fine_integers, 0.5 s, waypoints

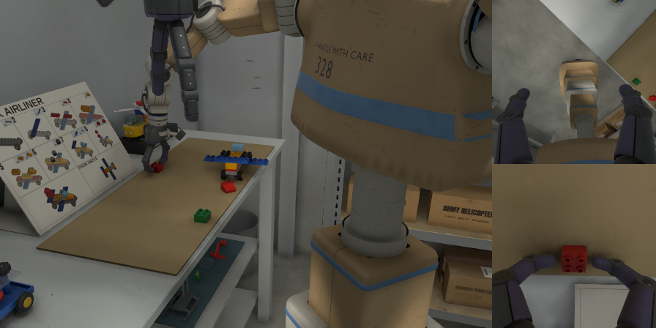R 272 -667 812, 8 -7 -99, 68 73 0, 46, tips 0 -32 130, 0 31 130. L 407 45 1195, 0 0 -100, 0 -100 0, 126, tips 0 75 146, 0 -74 147. Base. Camera 564 601 1326, -39 -84 -36, -91 42 0
27197,-66749,81154,11155,28316,-547,4646,0,-3193,13011,0,3113,13025,40745,4495,119535,-31387,23,18,12610,0,7457,14601,0,-7407,14654,0,0,0

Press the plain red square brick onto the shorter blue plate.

27189,-66746,81085,11142,28297,-554,3764,0,-2793,13011,0,2613,13025,40716,4531,119550,-31393,20,27,12610,0,7457,14601,0,-7407,14654,12,9,1
